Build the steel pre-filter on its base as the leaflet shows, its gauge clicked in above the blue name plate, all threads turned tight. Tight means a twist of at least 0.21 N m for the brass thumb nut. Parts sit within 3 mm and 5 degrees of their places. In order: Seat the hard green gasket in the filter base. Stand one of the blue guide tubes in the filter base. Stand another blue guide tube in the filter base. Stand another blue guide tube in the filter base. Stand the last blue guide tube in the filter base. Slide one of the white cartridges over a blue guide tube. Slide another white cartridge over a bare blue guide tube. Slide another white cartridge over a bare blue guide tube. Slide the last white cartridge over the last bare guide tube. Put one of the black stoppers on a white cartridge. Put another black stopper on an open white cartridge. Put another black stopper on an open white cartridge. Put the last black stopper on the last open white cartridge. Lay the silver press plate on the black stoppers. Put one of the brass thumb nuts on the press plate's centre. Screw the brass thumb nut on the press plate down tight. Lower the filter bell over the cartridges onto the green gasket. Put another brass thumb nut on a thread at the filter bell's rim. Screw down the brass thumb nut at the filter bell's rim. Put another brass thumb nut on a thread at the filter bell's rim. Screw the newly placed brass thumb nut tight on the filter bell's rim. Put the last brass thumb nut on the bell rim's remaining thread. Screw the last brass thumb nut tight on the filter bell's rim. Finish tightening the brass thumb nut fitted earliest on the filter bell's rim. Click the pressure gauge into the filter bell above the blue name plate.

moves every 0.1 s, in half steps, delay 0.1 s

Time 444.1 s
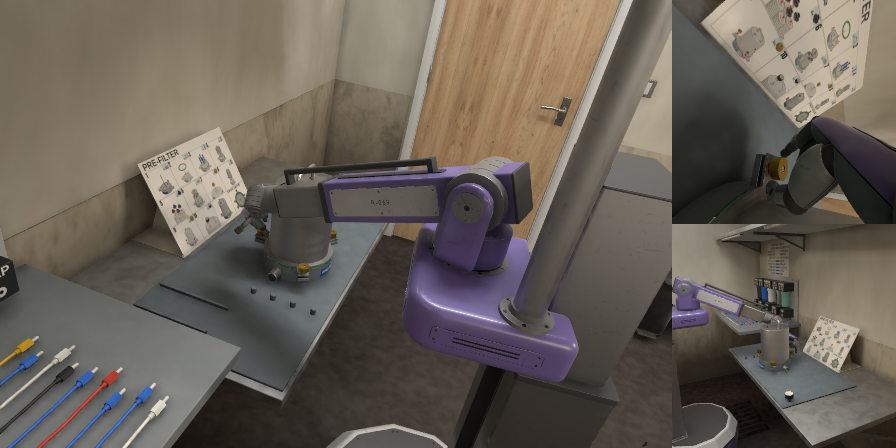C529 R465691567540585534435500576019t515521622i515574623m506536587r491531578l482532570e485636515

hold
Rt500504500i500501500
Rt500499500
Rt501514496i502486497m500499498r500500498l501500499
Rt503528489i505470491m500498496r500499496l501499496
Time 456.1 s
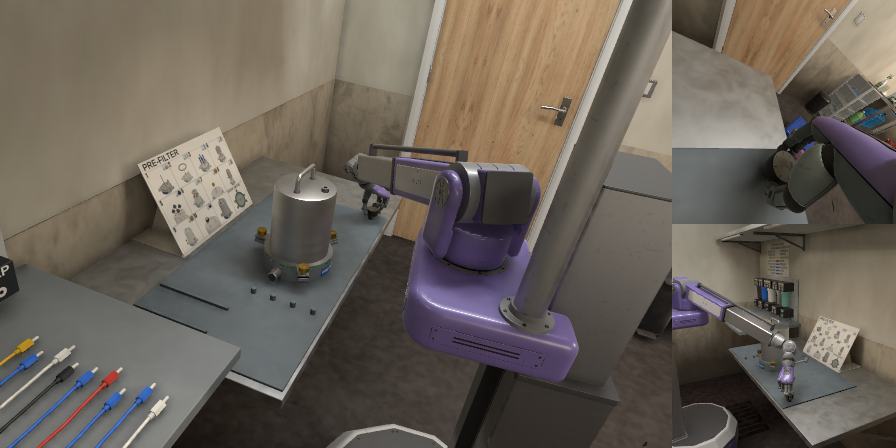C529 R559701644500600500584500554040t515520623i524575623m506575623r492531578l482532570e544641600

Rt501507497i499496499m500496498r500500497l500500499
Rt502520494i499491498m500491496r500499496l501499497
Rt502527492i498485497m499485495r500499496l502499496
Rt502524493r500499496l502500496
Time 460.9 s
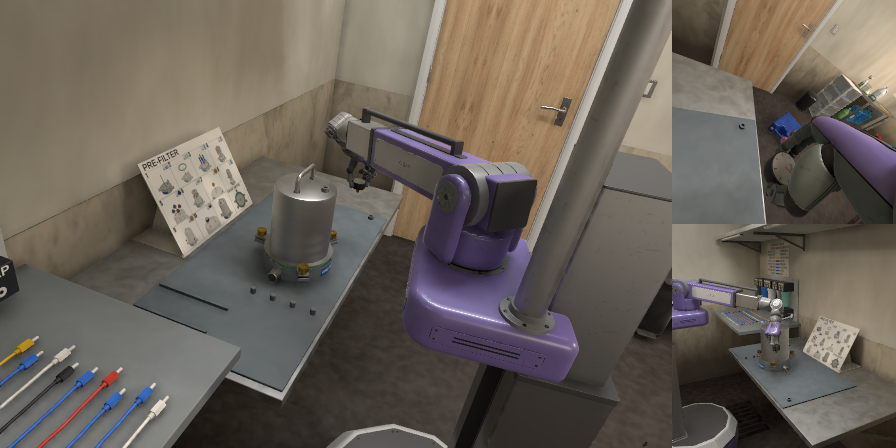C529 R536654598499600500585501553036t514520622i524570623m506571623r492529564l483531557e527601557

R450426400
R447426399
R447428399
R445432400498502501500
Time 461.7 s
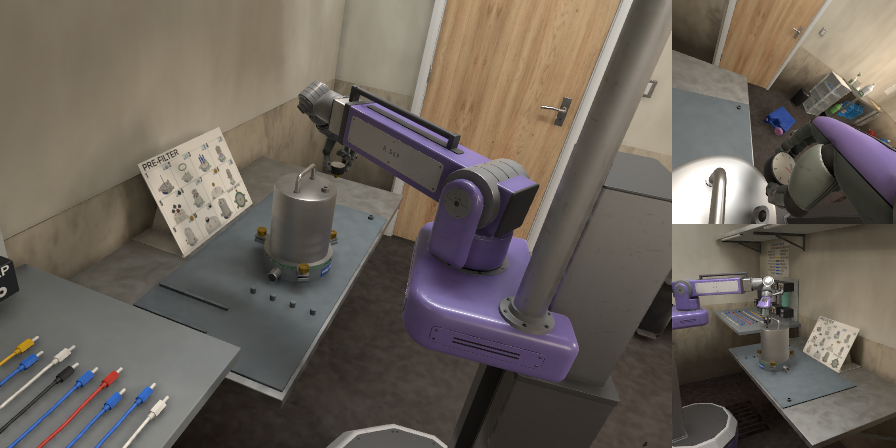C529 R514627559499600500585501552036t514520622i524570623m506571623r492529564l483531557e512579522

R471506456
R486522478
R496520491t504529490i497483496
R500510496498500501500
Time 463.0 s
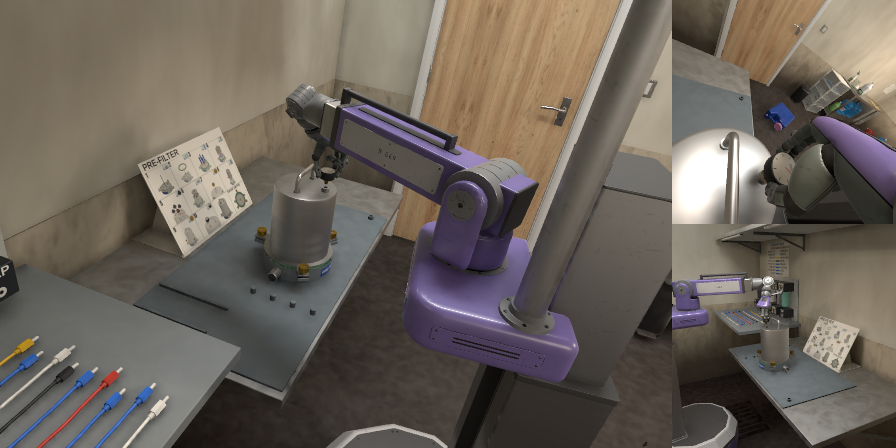C529 R509630552499600497585502552036t515520622i523570623m506571623r492529564l483531557e507580515

R501512497
R501512497
R501512497
R501512497
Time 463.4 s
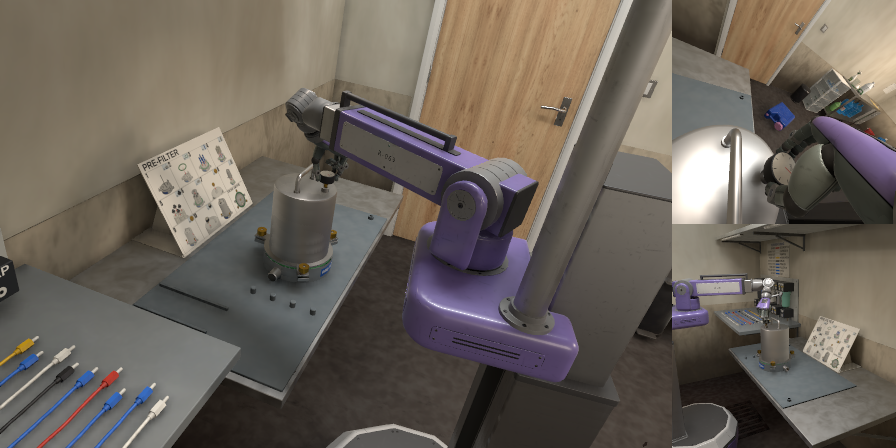C529 R509632552499600497585502552036t515520622i523570623m506571623r492529564l483531557e507582515

R501512497
R501512497
R501512497
R501512497
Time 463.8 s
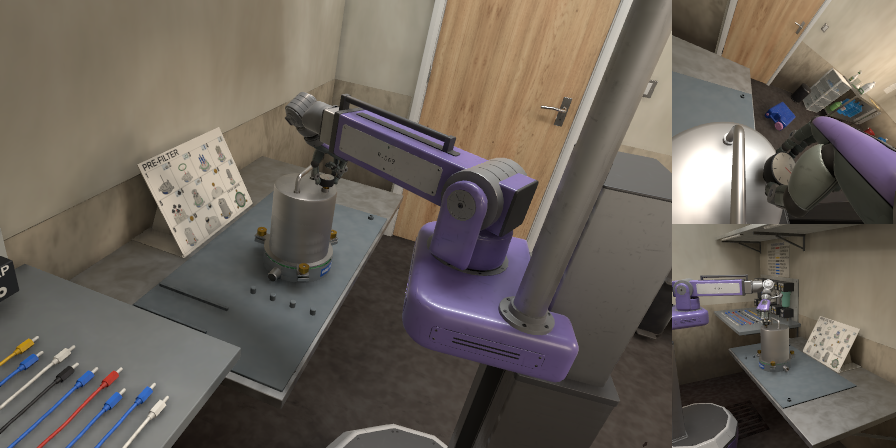C529 R509635552499600497585502552036t515520622i523570623m506571623r492529564l483531557e507584515

R501516497
R501520497
R501522497
hold
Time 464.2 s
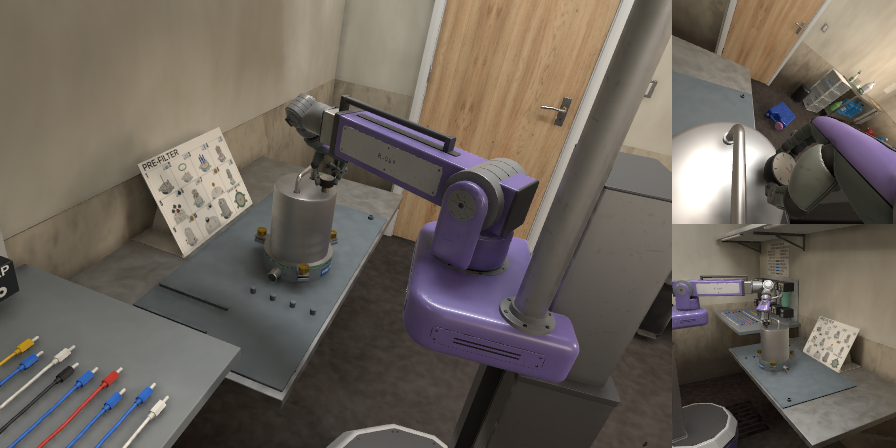C529 R509635552499600498585502552036t515519621i523569623m506570623r492529564l483531557e507584515

R501500497
hold
hold
hold
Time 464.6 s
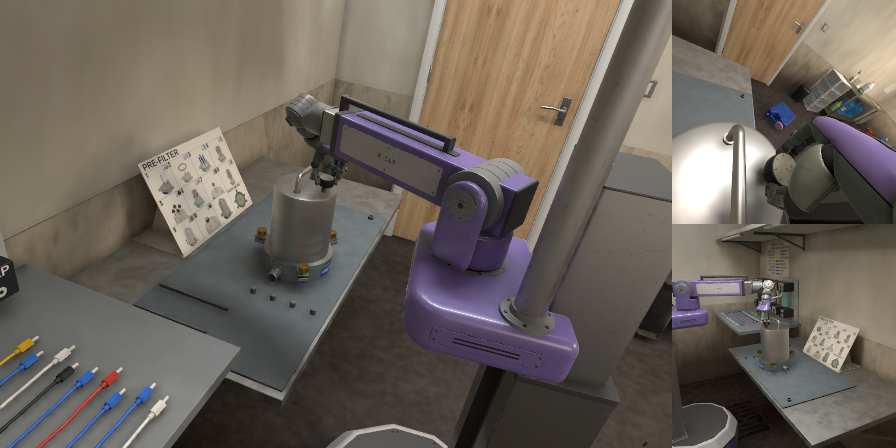C529 R509635552499600497585502552036t515519621i523569623m506570623r492529564l483531557e507584515

hold
hold
R501500497
R501498497
R500496496
R500494496
hold
Rm500483494
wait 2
R501498497
R501500497t502523494i499488498m500487496
Rt500508499i500496500m500496499
Rt500499500i500501500m500501500r500500499
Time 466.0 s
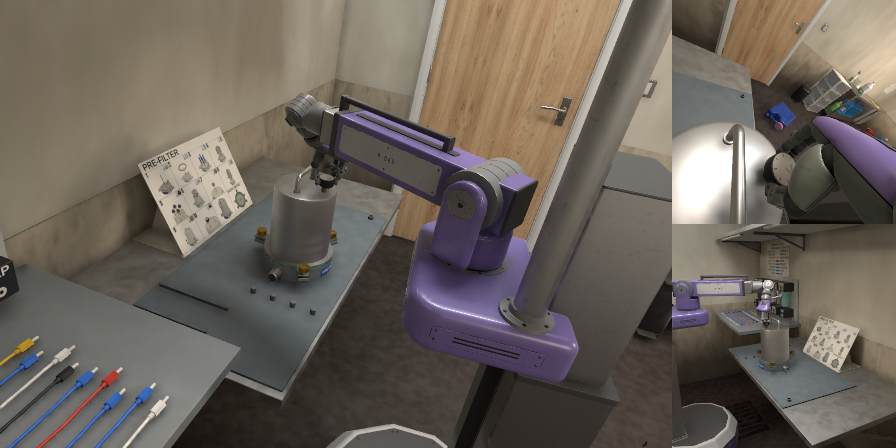C529 R509635552499600497585502552036t515519622i524570623m506571623r492529564l483531557e507584515

Rr501500500
Ri499501500m500501500r499500500
Rt500499500r499500500
Rt500497500i500503500m500503500
Rt500494499i500508499m500508499r500500503l500500503
Rt500494500i500510499m500510499r500501507l500500505
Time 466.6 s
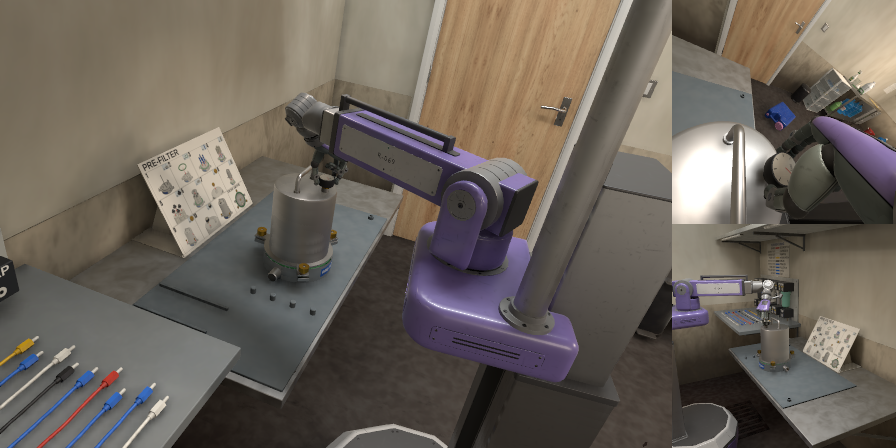C529 R509635552499600497585502552044t515515622i524574623m506575623r492529565l483531557e507584515

Rt500498500m500506499r500501505l500501510
Ri500503500m500502500l500501506
Rr499501503
Rt500501500r499501503l500501502
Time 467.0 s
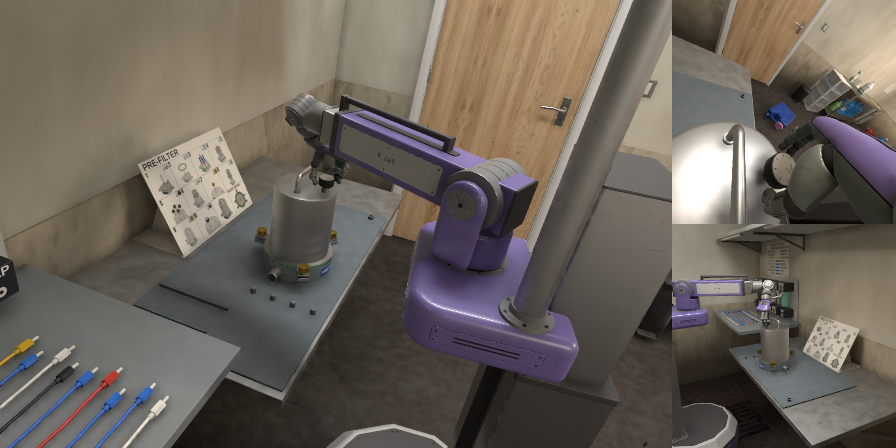C529 R509635552499600497585502552055t515512622i523582623m506582623r492530573l482531565e507584515

Rl500501503
Rr500501503
Rr500501503l500501502
R501486497l500501502
R501460497r500500502
R510444507l501500503
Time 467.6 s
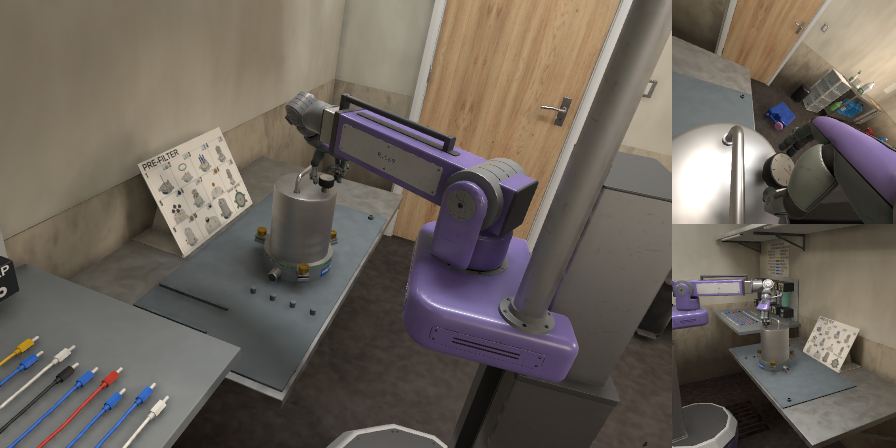C529 R509633552499600497585502552054t515513622i523582623m506582623r491531577l482533568e507583515

R526446523
R550452547l500500501
R571454569l500500501
R584454582
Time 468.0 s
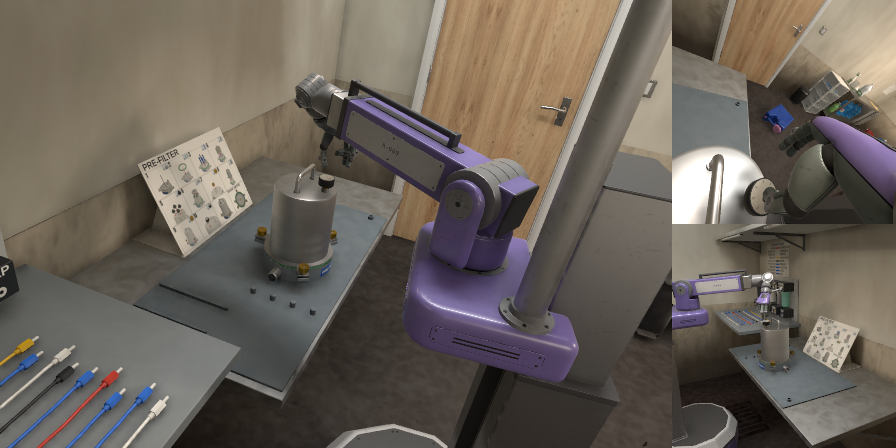C529 R515622559499600497585502552054t515513622i523582623m506582623r491531579l482533570e511575519

R587454583
R577460572
R561470556
R537482533
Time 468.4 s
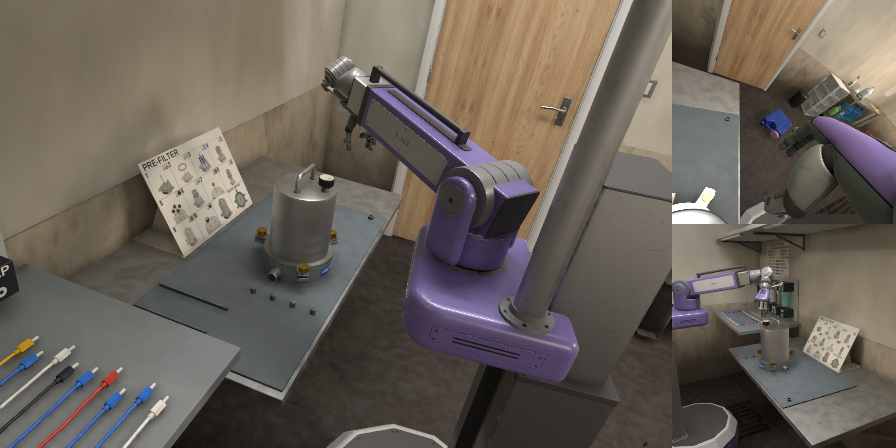C529 R531614574499600497585503552054t515513622i523582623m506582623r491531579l482532571e523567533

hold
R504500500
hold
hold
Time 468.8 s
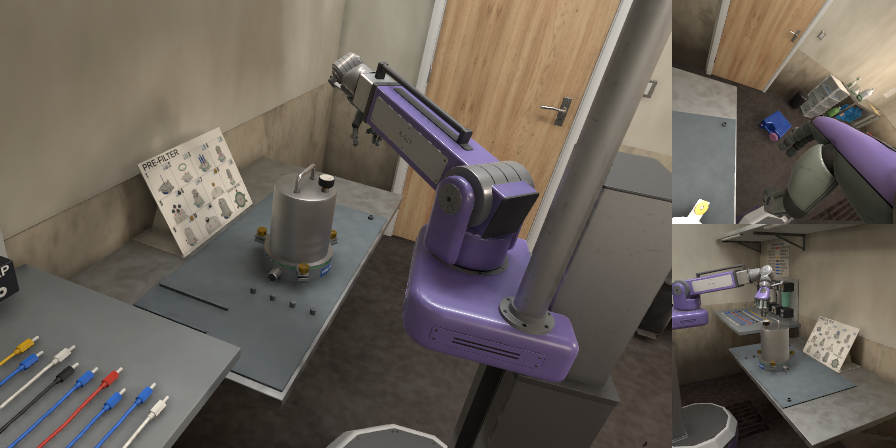C529 R534612578499600497585502552054t515513622i523582623m506582623r491531579l482532571e527565537

hold
hold
hold
hold
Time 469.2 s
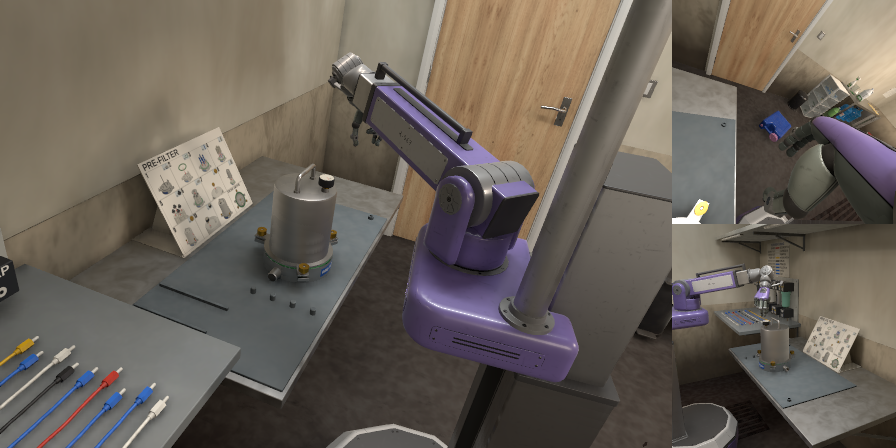C529 R534612578499600497585502552054t515513622i523582623m506582623r491531579l482532571e526565536

hold
hold
hold
hold
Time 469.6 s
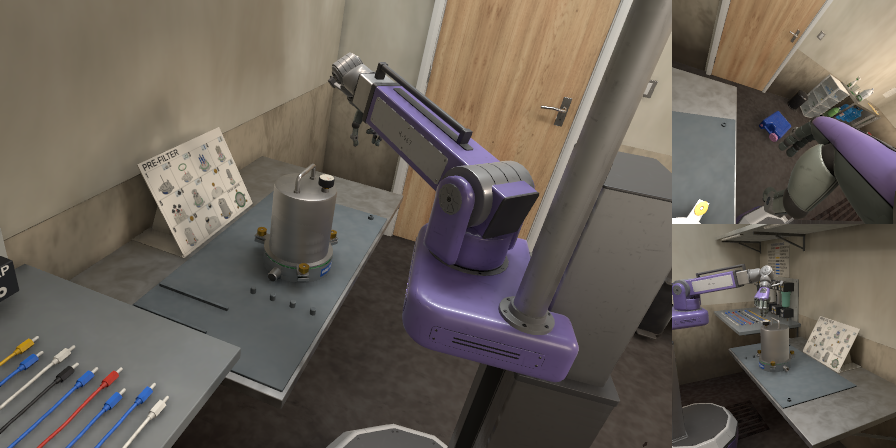C529 R534612578499600497585502552054t515513622i523582623m506582623r491531579l482532571e526565536

done
